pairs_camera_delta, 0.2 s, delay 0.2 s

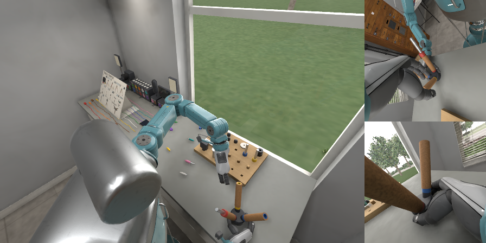R 254 434 772, 8 -33 94, 100 -1 -9, 60, tips 15 9 124, 23 85 126, 7 83 125. L 182 230 740, 31 64 70, 0 -74 67, 41, tips 15 -18 125, 24 -74 125, 6 -75 125. Base. Camera 863, -6 -76 -65

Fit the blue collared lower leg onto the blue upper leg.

R: position x=+0 y=+0 z=+0 rotation rx=+0.1 ry=+0.0 rz=+0.0 grip=-15 thumb thumb_x=+1 thumb_y=+19 thumb_z=-2 index index_x=-1 index_y=-10 index_z=-1 middle middle_x=+0 middle_y=-10 middle_z=-2 | L: position x=+67 y=-49 z=+72 rotation rx=-10.4 ry=-29.6 rz=-24.1 thumb thumb_x=+0 thumb_y=+1 thumb_z=+0 index index_x=+0 index_y=+0 index_z=+0 middle middle_x=+0 middle_y=+0 middle_z=+0
